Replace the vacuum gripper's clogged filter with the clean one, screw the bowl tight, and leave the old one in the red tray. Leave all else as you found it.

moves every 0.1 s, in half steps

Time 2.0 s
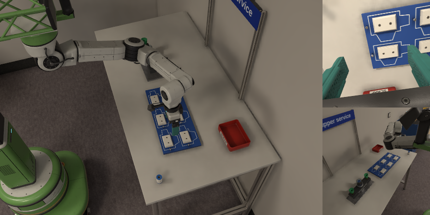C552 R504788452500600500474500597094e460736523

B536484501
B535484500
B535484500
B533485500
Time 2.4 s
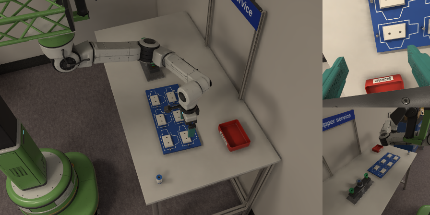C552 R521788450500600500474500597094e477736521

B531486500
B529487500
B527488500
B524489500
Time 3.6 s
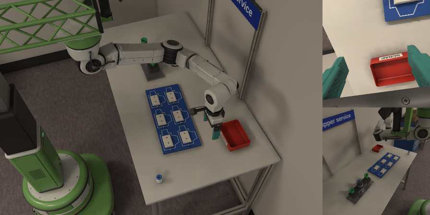C552 R545788446500600500474500597094e503736517

hold
hold
R490500521500510500478
R477500546500522500500
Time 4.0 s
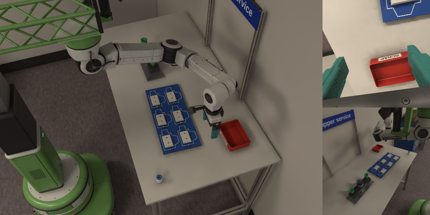C552 R544788449500600500479500598094e503736518

R466500577500536500500
R456500598500550500500e450502595
R449502611500556500500e439494604
R446502615500560502500e429494603
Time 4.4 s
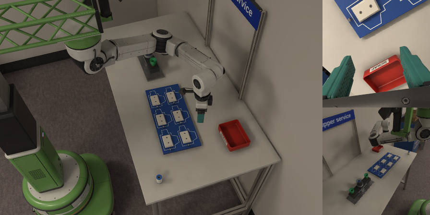C552 R534789470501600500515500599072e492736537

R446502615500560502500e422490599
R446500617502560502500
R446500617502560500500
R446502615500560500500
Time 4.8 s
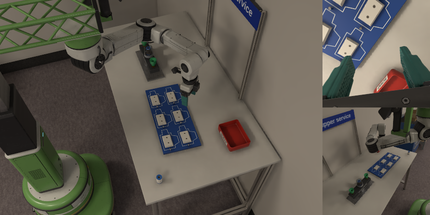C552 R522789494501600500556500583072e473734557

R448502615500560502500e398478574
R448502615502560502500e395470568
R446500615502560500500
R446500615500560500500
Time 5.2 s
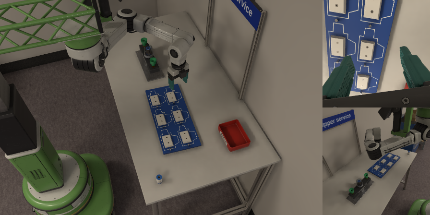C552 R510789519501600500586500550072e450730571

R448502615500562502500
R448502615500562500500e391472529
R446502615500560500500
R446500617502560500500e394488511
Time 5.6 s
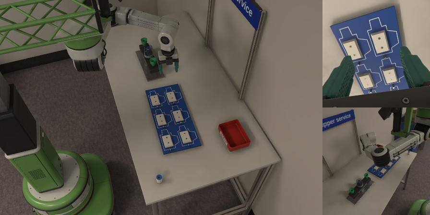C552 R499790543500600500600500508072e426725577

R448500615500560500500
R448502613500560500500
R446502615502562500500
R446502615502562500500
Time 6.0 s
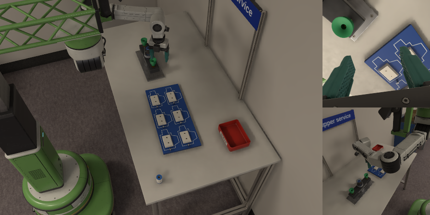C552 R487790568500600500593500464072e407723577

R446502615500560500500
R448502613500560500500e452484493
R448500613500558500500e462482494
R451500606502554500500e472488495
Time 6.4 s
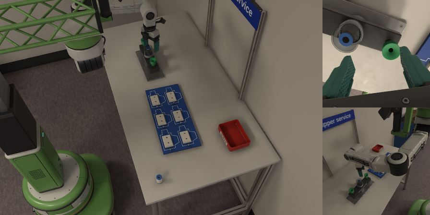C552 R475791592500600499570500429072e396720575

R462502583502536500500
R474500556500516500500
R487498527
R495500510
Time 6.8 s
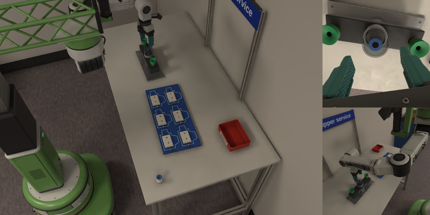C552 R470791602500600499561499421072e394720574

R500500500502500500500
hold
hold
R504518502
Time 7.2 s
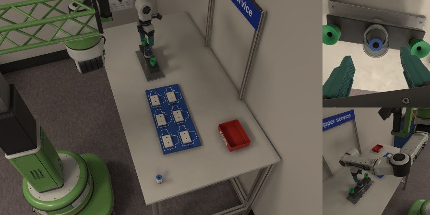C552 R470791602500600500561500421072e394720574

R506540503
R506554503
R502558500e506528497
R500558500e508528497
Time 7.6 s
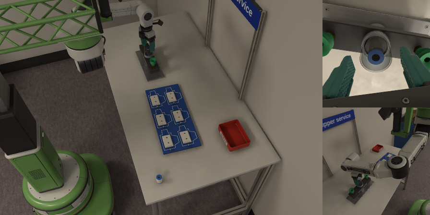C552 R471803602500600500561500421072e396725574

R500554500e508526497
R500542498
R500526500
R500512500
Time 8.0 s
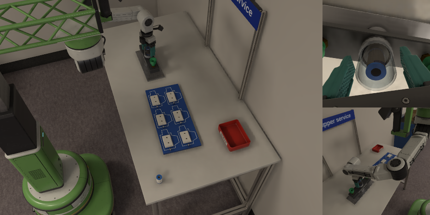C552 R471811603500600500561500421072e397730573

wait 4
R500498500500500500470
hold
hold
hold
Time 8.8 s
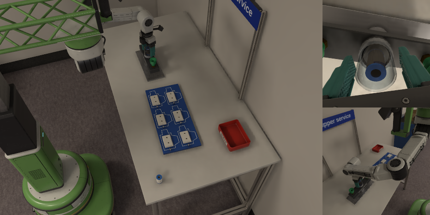C552 R471811603500600500561500421064e397730573

hold
hold
hold
hold
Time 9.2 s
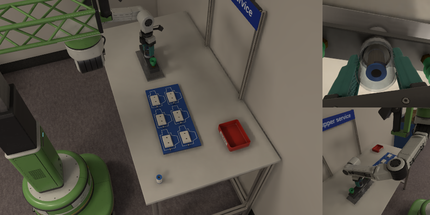C552 R471811603500600500561500421052e397730573

R500500498500486500500
R500500500500458500500
R500500500500426500500
R500500498500402500500e498508498
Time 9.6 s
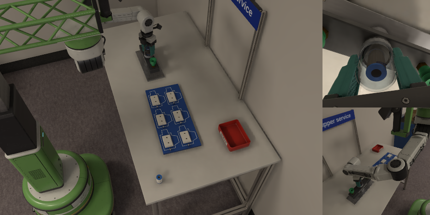C552 R471811603500600500581500441052e397732573

R500500498500390500500
R500500498500386500500
R500500498500386500500e496514496
R500500498500386500500
